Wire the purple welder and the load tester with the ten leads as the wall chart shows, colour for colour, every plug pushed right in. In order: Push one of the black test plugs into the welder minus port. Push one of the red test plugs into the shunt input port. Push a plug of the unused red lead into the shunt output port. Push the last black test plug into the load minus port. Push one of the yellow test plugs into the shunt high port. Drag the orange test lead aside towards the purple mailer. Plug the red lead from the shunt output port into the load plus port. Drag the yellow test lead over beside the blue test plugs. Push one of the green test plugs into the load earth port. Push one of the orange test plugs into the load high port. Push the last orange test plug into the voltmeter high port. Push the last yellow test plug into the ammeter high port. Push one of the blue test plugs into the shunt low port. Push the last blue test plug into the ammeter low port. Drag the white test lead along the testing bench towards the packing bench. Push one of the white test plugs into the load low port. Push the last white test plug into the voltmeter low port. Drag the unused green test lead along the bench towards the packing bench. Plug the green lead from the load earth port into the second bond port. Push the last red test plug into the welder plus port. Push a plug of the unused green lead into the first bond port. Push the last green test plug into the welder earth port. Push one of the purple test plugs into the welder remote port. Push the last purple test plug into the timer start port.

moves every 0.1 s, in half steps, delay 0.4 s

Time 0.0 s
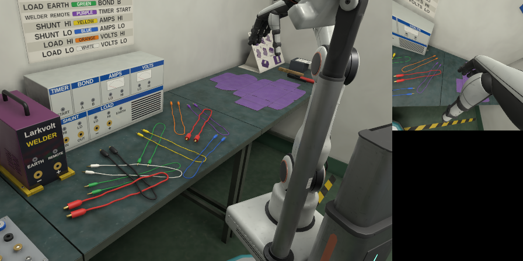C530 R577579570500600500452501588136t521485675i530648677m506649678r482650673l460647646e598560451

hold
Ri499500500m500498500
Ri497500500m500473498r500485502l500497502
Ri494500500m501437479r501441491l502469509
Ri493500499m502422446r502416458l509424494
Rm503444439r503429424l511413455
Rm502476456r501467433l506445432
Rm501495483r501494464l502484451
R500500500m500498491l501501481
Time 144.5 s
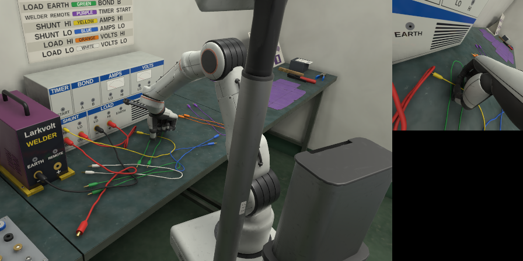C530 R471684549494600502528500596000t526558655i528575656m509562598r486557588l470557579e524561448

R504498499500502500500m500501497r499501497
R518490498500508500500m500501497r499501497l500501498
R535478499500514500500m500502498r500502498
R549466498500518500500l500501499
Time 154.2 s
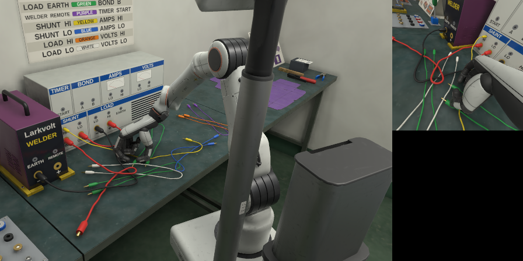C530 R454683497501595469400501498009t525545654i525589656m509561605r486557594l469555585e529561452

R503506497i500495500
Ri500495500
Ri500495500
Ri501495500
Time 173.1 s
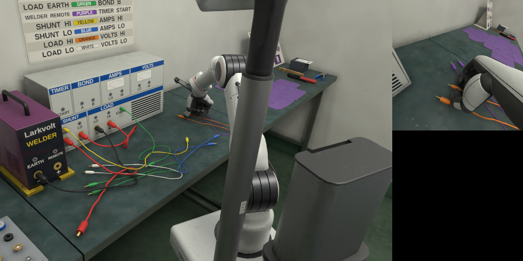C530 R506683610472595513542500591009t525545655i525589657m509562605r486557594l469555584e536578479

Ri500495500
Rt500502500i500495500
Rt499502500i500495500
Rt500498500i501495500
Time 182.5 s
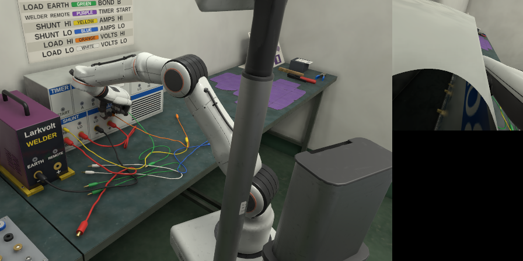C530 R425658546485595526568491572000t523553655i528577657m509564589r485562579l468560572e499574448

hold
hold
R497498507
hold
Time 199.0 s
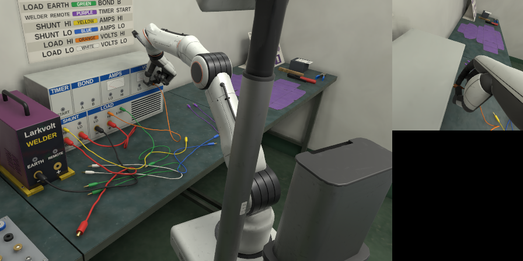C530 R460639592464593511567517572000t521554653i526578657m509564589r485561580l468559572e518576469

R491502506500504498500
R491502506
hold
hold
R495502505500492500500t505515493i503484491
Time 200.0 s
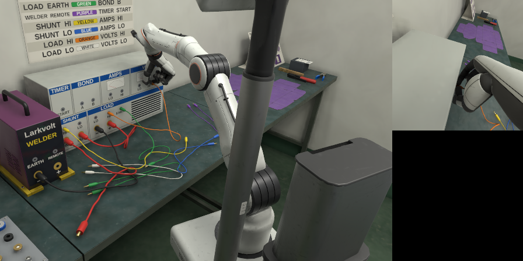C530 R459639592464593512567517572000t521554653i528578657m509564589r485561580l468559572e517577470

R518480490t502492501i499508500m500499504r500499502l500499502
R533460483500500500500t503494501i499509500m500498509r500500505l502496504
R550462467498506500500t503496501i499506500m500497511r500499506l501499506
R560486448496512499500t502499500i499502500m500499510r500499504l502497506
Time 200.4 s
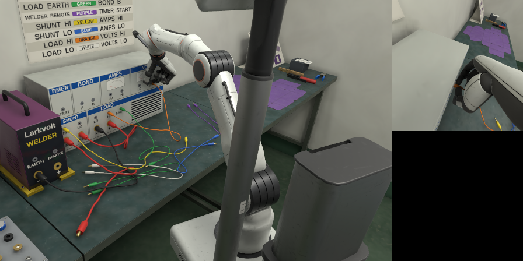C530 R459639592461592509559517579000t520552653i527580656m509564589r485561580l468559572e520574468

R563518433491526498500i500499500m500500507r500496506l501499508
R563542423489538494500t501500500i500499500m500500503r500498507
R558558420490542490500m500501503r500498506
R556560418493542487500r500500503l500500502
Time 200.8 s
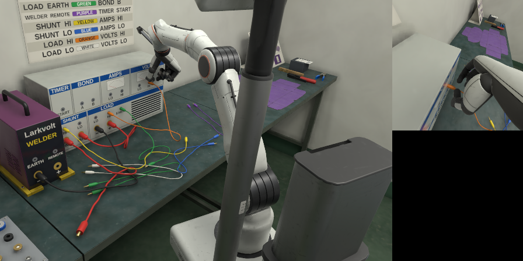C530 R465633588462592509560517578009t523545654i525589656m509562597r486561584l469556576e524569463

R552560419499542486500r500500502
R550562418501542484500
R550564411502542483500r500500501
R552560409503542485500
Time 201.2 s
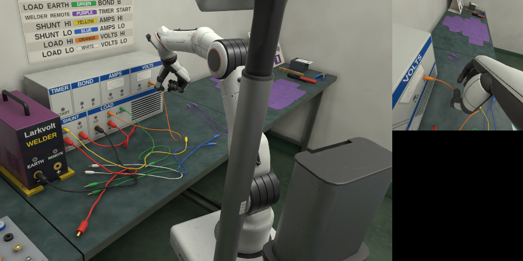C530 R479641573467594512578519560009t524545654i525589657m509561604r486557592l470555584e529561453

R552556411503542487500
R552556419504540489500
R542558440504530491500
R532560460503520493500
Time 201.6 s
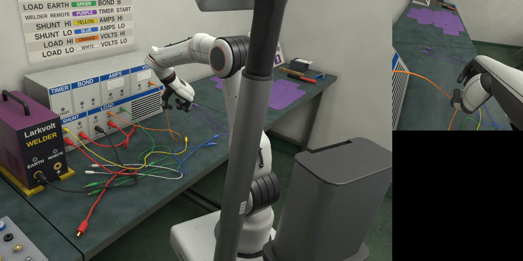C530 R491654556481596522594510533009t524545654i525589657m509562605r486557594l469555585e529558445

R517552482501512496500
R508538498
R503518503
hold
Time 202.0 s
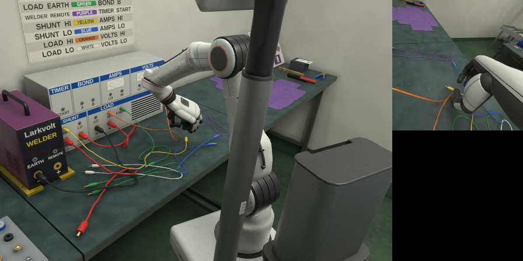C530 R502666540495595530600503507009t524545654i525589657m509562605r486557594l469555585e529557442

hold
R502498498
hold
hold
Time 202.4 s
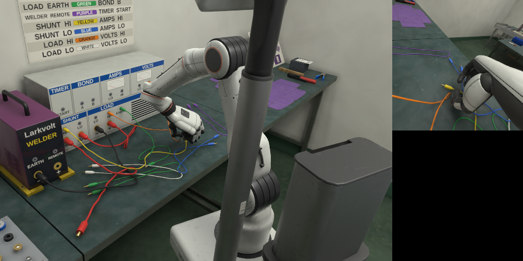C530 R504675538499595531600501502009t524545654i525589657m509562605r486557594l469555585e526559445

hold
R504510511
R509520525500498498500
R510524528
R509524525
R507522515
R505518505
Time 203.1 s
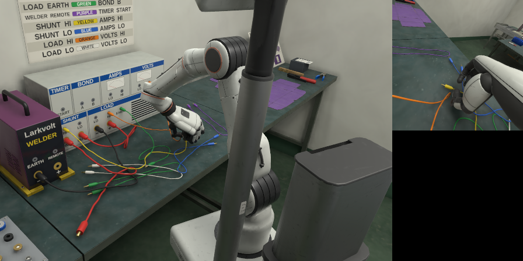C530 R504676539499595531600501502009t524545654i525589657m509562605r486557594l469555585e526559446

R512510497
R522504497
R526500498
R524500497
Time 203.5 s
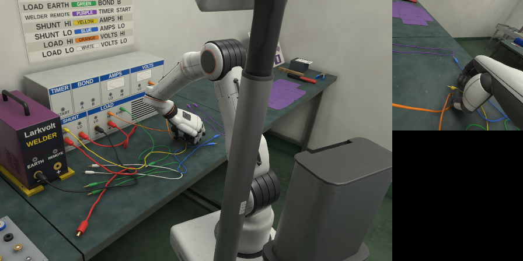C530 R506681544500595530600500503009t524545654i525589657m509562605r486557594l469555585e523562451

R512502497
R498504498t501500501
R494504499
hold
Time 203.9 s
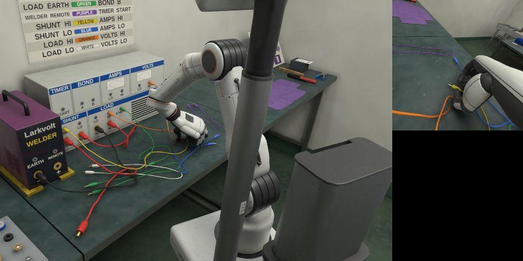C530 R509683544499595531600500503009t524545654i525589657m509562605r486557594l469555585e525562451

Rt500499501
Rt500501501i500498501
Rt499504500i500496500
Ri500495500
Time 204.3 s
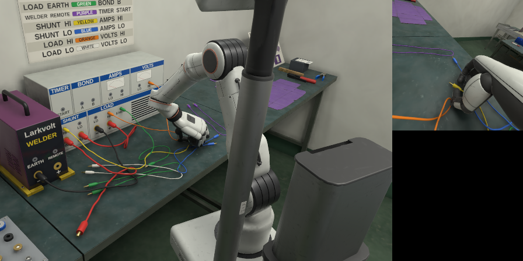C530 R510683544499595531600500503008t525546654i525589656m509562605r486557594l469555585e525562451

Ri501495500
Rt500502500i501496500
Rt500502501i500496501
Rt500502501i500496501
Rt500503500i500495500
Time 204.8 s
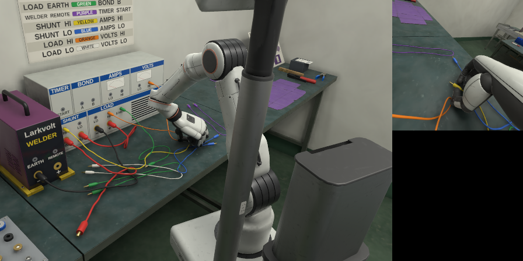C530 R510683544499595531600500503003t524549654i525585656m509562605r486557594l469555585e525562452

Rt500504498i501495497m500500499r500500499l501500499
Rt502514493i503486492m500500496r500500496l501501497
Rt503523488i505479486m500499495l501501496
Rt503524487i504478486m500500495r500500496l501501496
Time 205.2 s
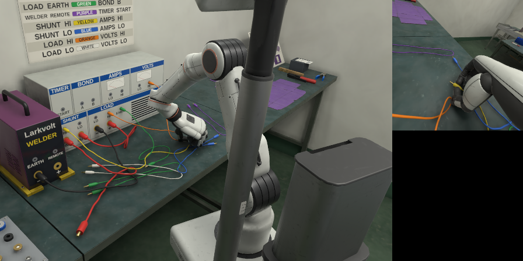C530 R510683544499595531600500503000t525550655i526581657m509562605r486557594l469555585e525562451

Rm500500495r500500496l501501496
Rm500500496r500500496
Ri504478487m500500496r500501496l501501497
Rt504524488m500500496r500501496l500501497
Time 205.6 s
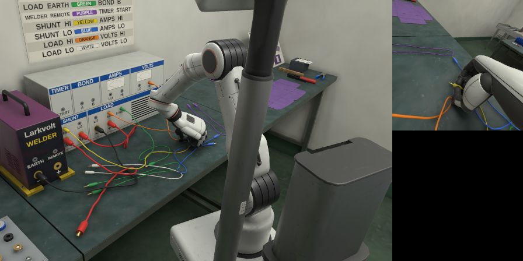C530 R510684544499595531600500503000t524553653i527578655m509562602r486557591l470556582e525562452

hold
Ri505478486m500500496r500501496l500501497
hold
Ri505477486m500501497r499501497l500501497
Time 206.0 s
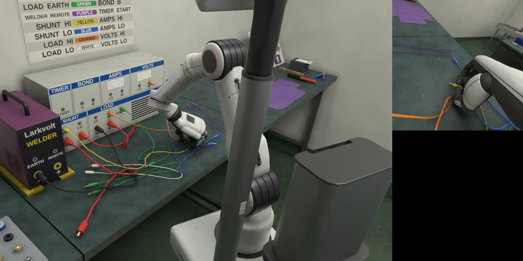C530 R510684544499595531600500503000t524553653i527578655m509562596r486557586l470557578e525562452

R500482500500498500500
R494456499500496500500m500502498r499502498
R471432500497488503500t504523488i504479487l500501499
R443422502493476506500t504520490i504481489r500502499
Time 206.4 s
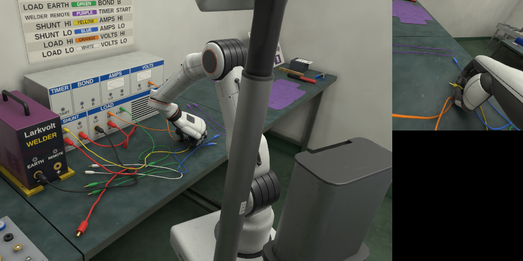C530 R510683544499595531600500503000t523553654i526577656m509562591r486559582l470558574e525562452

R421420503491466508500t504523488i504479487
R408424499491460508500t504525486i504477485
R406424502493456506500t505525486
R409426503493454506500i505476484
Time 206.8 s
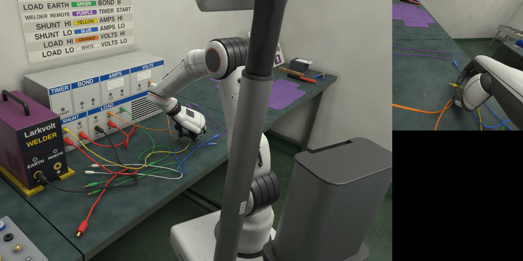C530 R507675544497596530600501507000t523553654i526577656m509564589r486560579l469559572e527560448

R411420503493454508500
R413416502494456510500
R418418501496458511500
R428430497499464513500
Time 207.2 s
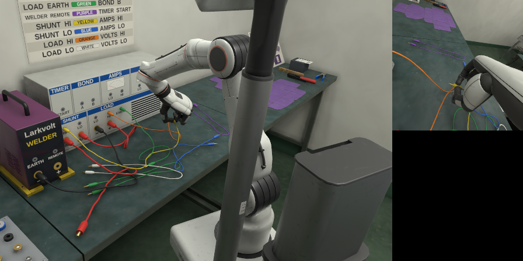C530 R487659544486597521594506535000t523554654i527577657m509564589r486561579l469560572e528557442

R434450500501470512500
R444476504500476510500
R459504507501486506500
R475520509501494504500
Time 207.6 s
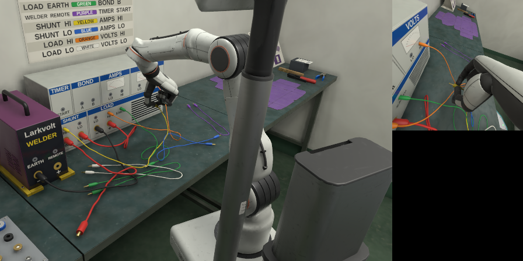C530 R468642544476597510577513562000t523553654i526577657m509564589r486561579l469560572e529556439

R489520506
R499508504t505524487i505478486
Rt505525486i505477485
Rt504521489i504480488m500500499r499501499
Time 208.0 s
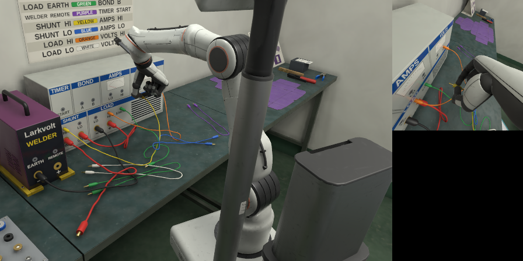C530 R455636544470595505564517575000t523553654i526577657m509564589r486561579l469560572e527556439

Rt503516492i503484491m500501497r499502498l500501498
Rt502512494i502488493
Rm500500499r500501499l501500500
Rt503512494i498489494m500499502r500500501l501499501
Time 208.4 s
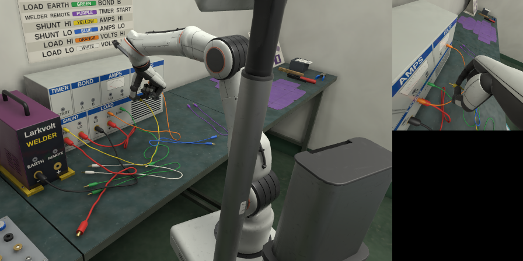C530 R453639545469595504563517575000t523554654i526578657m509564589r486561579l469560572e526557441

hold
hold
hold
R490498508500502500500
